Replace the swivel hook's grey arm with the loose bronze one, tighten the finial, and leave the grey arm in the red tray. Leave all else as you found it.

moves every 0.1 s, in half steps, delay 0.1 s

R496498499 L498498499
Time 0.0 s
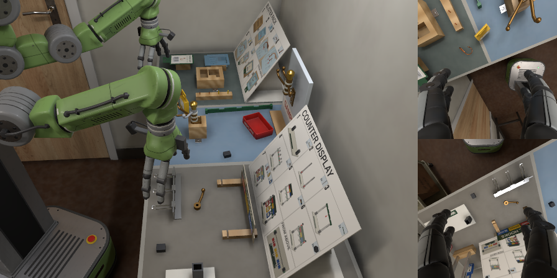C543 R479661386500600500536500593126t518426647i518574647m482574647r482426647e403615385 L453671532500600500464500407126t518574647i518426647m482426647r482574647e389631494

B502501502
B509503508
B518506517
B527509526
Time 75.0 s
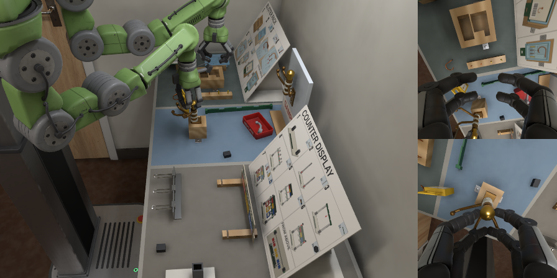C543 R486687490500600500539500408021t518482646i518519647m482506642r482494642e437634431 L511679549500600500599500484033t518524630i518476630m482476631r482524630e444638517

R500498515502620499500
R504498513502620499500
R508498512500622500500
R512498511500622500500
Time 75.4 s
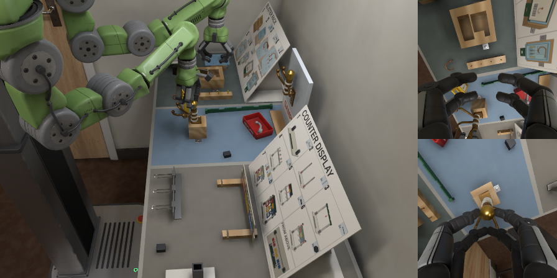C543 R486687493500600500453500412021t519482646i518519647m482506642r482494642e438637434 L511679549500600500599500484033t518524630i518476630m482476631r482524630e444638517

R513498509500620500500
R514498504500620500500
R516498499500620500500
R515498496500622500500
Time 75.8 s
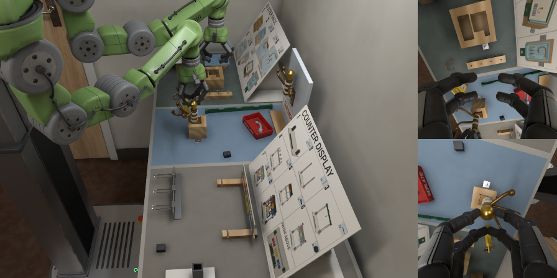C543 R490687496500600500402500481021t519482646i518519647m482506642r482494642e441640437 L511679549500600500599500484033t518524630i518476630m482476631r482524630e444638517

R514498492500622500500
R513498488500620500500
R510498485500620500500
R508498483500620500500
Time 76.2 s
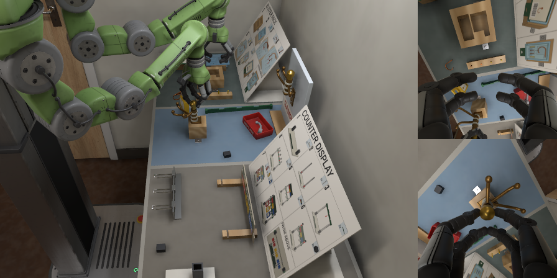C543 R493687495500600500423500564021t519482646i518519647m482506642r482494642e444644438 L511679549500600500599500484033t518524630i518476630m482476631r482524630e444638517

R505498482500620500500
R500498479500620500500
R496500478500620500500e497510490
R492500479500620500500e495504489
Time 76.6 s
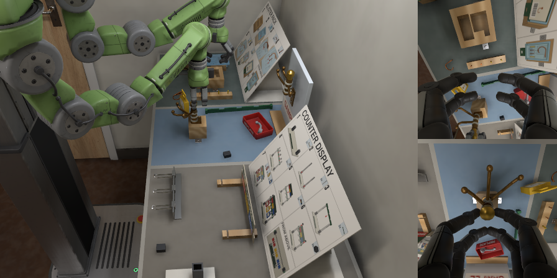C543 R495687491500600500502500600021t519482646i518519647m482506642r482494642e445648437 L511679549500600500599500484033t518524630i518476630m482476631r482524630e444638517

R489498482500620500500e492498486 Le502502501
R487498485500618500500
R488498489500596500500
R490498493500568500500t500513495i501480492m500492496r500508496
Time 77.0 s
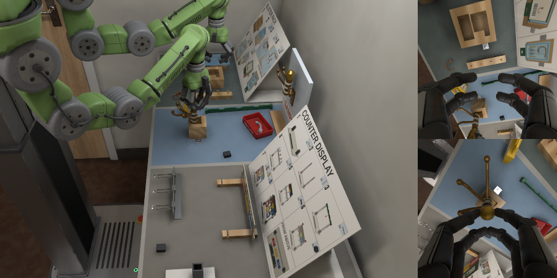C543 R493687488500600500578500562021t519482646i518519647m482506642r482494642e443649434 L511679549500600500599500484033t518524630i518476630m482476631r482524630e444639517

R493498496500534500500t500504499i500493498m500497499r500503499
R497498497500506500500t500499500i500501500m500501500r500499500
R502500499500478500500t500499500i500501500m500501500r500499500
R504500501500452500500t500498500i500501500m500502500r500498500
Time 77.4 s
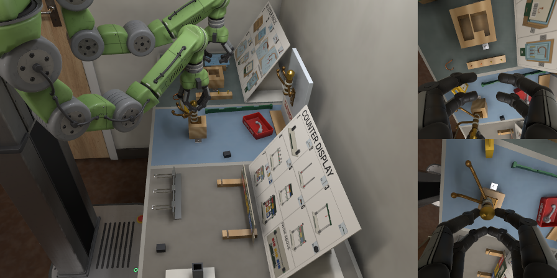C543 R492687487500600500593500536023t519481647i518520647m482507643r482493643e442650434 L511679549500600500599500484033t518524630i518476630m482476631r482524630e444639517

R508498506500420500500t500498500i500502500m500502500r500498500
R509498510502396499500t500495500i500505500m500508501r500492501
R508498512502384499500t500497500m500512503r500488503
R506498513500382500500t500499500i500501500m500512503r500488503
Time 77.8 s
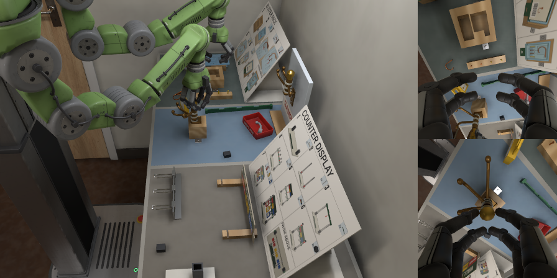C543 R494687489500600500562500579029t519477647i518523647m482510643r482490643e443648435 L511679549500600500599500484033t518524630i518476630m482476631r482524630e444639517

R501498516500382500500i500499499m500509502r500491502
R496498516502382499500m500505501r500495501
R492498515502382499500m500503501r500497501
R489498514499382498500
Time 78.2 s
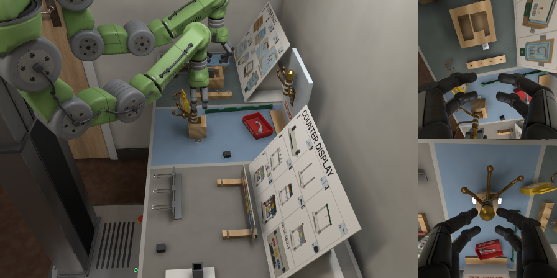C543 R495687492500600500479500598031t519476647i518524647m482522646r482478646e444644437 L511679549500600500599500484033t518524630i518476630m482476631r482524630e444639517

R486498510499382498500
R484498509500382500500
R483498505500382500500
R482498501500382500500
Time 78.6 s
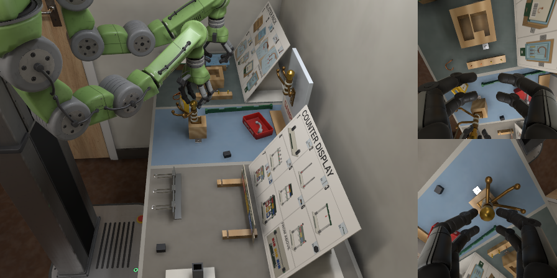C543 R492687495500600500411500546031t519476647i518524646m482524647r482477647e443641438 L511679549500600500599500484033t518524630i518476630m482476631r482524630e444639517

R480498497502384499500
R479498494502384499500
R483498490500382500500
R483498486500382500500
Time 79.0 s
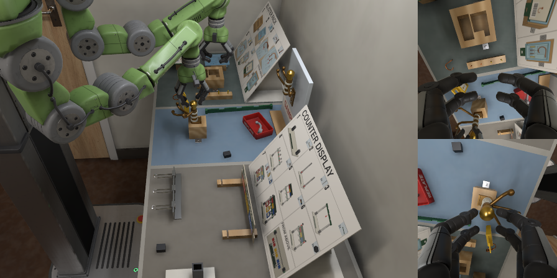C543 R489687495500600501407500463031t519476647i518524646m482524647r482477647e440638436 L511679549500600500599500484033t518524630i518476630m482476631r482524630e444639517

R487500485500382500500
R491500482499382498500
R494498481499382498500
R496498480500382500500
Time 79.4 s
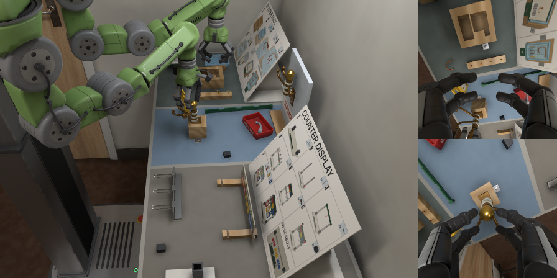C543 R486687493500600500470500405031t519476647i518524646m482524647r482477647e437635433 L511679549500600500599500484033t518524630i518476630m482476631r482524630e444639517

R501498481500382500500
R505500482500386500500
R506500484500404500500
R507498488500428500500
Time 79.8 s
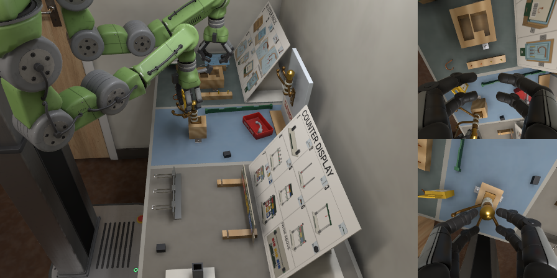C543 R486687489500600500553500415031t519476647i518524646m482524647r482477647e436632430 L511679549500600500599500484033t518524630i518476630m482476631r482524630e444639517

R502498493500460500500
hold
hold
hold
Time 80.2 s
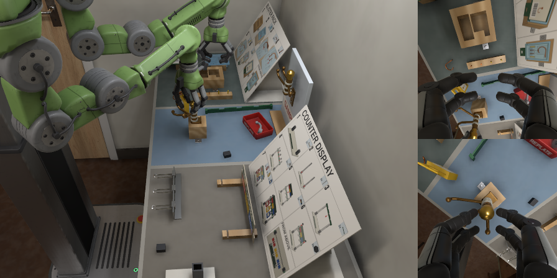C543 R488687488500600501578500438031t519476647i518524646m482524647r482477647e436630429 L511679549500600500599500484033t518524630i518476630m482476631r482524630e444639517

R498500499500500500500t500506500i500495500m500495500r500506500
R498500501500498500500t500511500i500489500m500489500r500510500
Rt500505499i500494499m500494499r500506499
R498498499t500509496i500486495m500487495r500513495
Rt500515493i500477490m500481491r500519491
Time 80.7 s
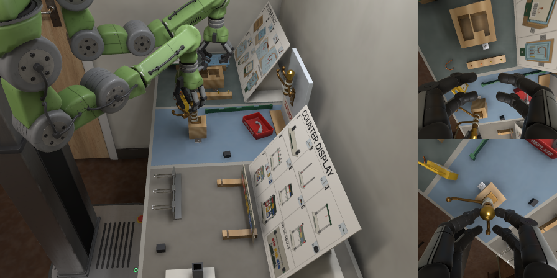C543 R487687488500600500579500438023t519481648i518520647m482516646r482484647e437630430 L511679549500600500599500484033t518524630i518476630m482476631r482524630e444639517

R498498499500502500500t500516492i500476489m500482491r500518491
R496498501500516500500t500518493i500474489m500487494r500513494
R495496504500538500500
R492496507500572500500
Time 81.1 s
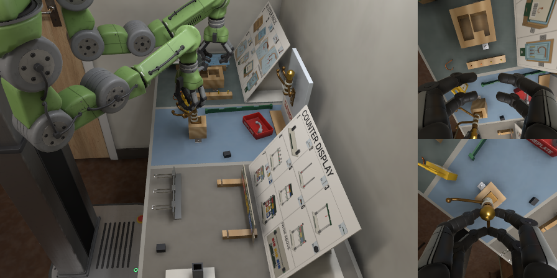C543 R487688488500600500576500435020t518482646i518519646m482506641r482494641e437631430 L511679549500600500599500484033t518524630i518476630m482476631r482524630e444639517

R491498511500602500500
R492498515499618498500
R494498516499622498500
R500498515502620499500
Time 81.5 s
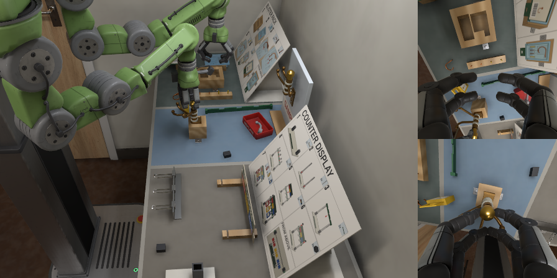C543 R486687491500600500518500402020t518482646i518519646m482506642r482495642e437634432 L511679549500600500599500484033t518524630i518476630m482476631r482524630e444639517

R504498513502620499500
R508498512500622500500
R510498512500620500500
R512498507500620500500
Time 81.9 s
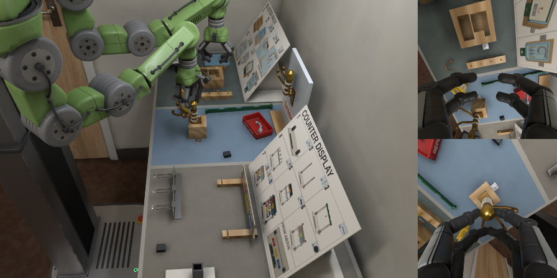C543 R487687494500600500435500424020t518482646i518519646m482506642r482495642e439638435 L511679549500600500599500484033t518524630i518476630m482476631r482524630e444639517

R514498504500620500500
R515498500500620500500
R515498496500622500500
R514498492500622500500
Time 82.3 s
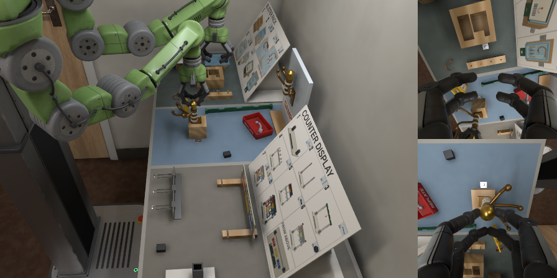C543 R491688496500600500400500503020t518482647i518519646m482506642r482495642e442641438 L511679549500600500599500484033t518524630i518476630m482476631r482524630e444639517

R513498488500620500500
R510498485500620500500
R510498483500620500500
R505498480500620500500
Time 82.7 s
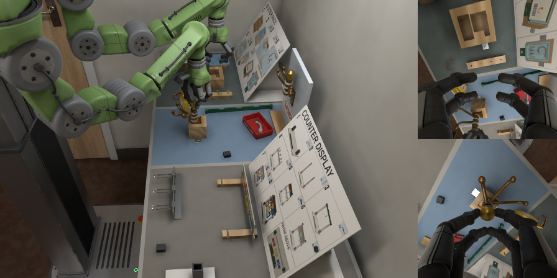C543 R494688494500600500439500580020t518482647i518519646m482506642r482495642e444645438 L511679549500600500599500484033t518524630i518476630m482476631r482524630e444639517

R500498479500620500500
R496498480500620500500
R492498481500620500500
R489498482500622500500
